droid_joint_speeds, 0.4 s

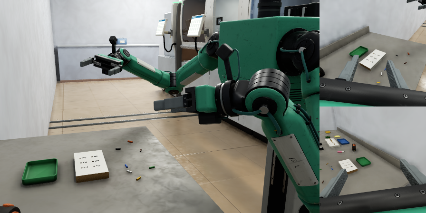R joints 21 57 -8 115 109 -40 128, 599 -276 234, 59 80 -11, 80 -55 24, 110. L joints 10 25 22 132 81 -80 140, 503 268 202, 63 -74 -24, -77 -57 -27, 58. Torso joints 596. Camera 706 833 350, -30 -92 -24, -95 31 0

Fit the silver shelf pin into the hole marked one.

[0.00, 0.00, 0.00, 0.00, 0.00, 0.00, 0.00, 0.00, 0.01, -0.14, -0.53, -0.20, -0.46, 0.08, 0.11, 0.64, 0.000]
